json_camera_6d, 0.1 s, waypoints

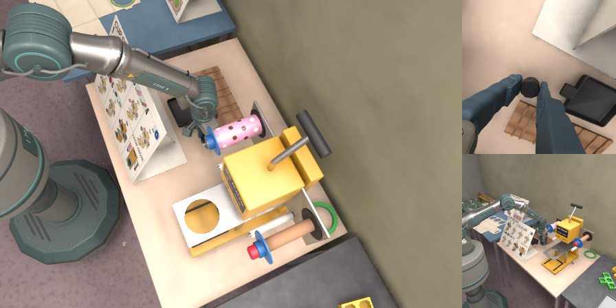R -94 -65 1052, -8 38 92, -56 -78 27, 31. Base. Camera 1763, 7 -37 -93
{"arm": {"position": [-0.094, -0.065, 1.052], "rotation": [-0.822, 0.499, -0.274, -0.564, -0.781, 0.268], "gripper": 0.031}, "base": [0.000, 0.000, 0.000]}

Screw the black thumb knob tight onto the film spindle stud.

{"arm": {"position": [-0.082, -0.085, 1.028], "rotation": [-0.822, 0.501, -0.271, -0.564, -0.780, 0.271], "gripper": 0.026}, "base": [-0.001, 0.001, 0.000]}
